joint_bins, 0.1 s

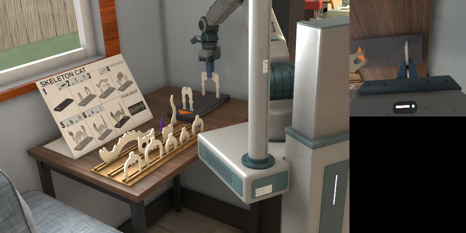R joints 19 47 19 79 -16 56 -27, 663 -77 889, 1 0 -100, 51 -86 0, 6. Torso joints 488. Base. Camera -898 685 1430, 86 -32 -39, -37 -93 -7

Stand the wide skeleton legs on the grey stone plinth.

128 128 128 129 128 127 128 0 128 128 128 128
